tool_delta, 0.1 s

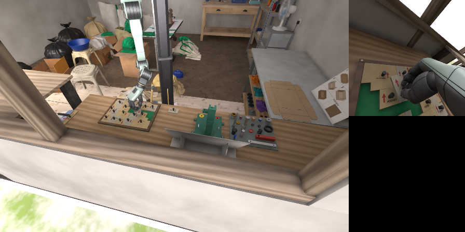R -299 799 909, -1 100 -1, -79 -1 -61, 6, tips 20 43 149, 31 68 150, 8 67 150, -14 51 69. Base. Camera 886, -2 70 71, 100 2 0

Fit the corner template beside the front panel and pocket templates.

R539465502501499517495t501506499i499497499m500498499r500500500 B500500500
